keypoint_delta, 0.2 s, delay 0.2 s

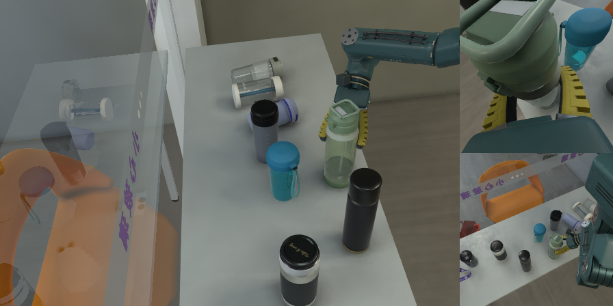R 194 822 826, -32 58 -75, -92 0 39, 71. Camera 1705, -7 71 70, 100 9 0

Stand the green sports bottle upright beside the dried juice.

R500500500517500493483500507
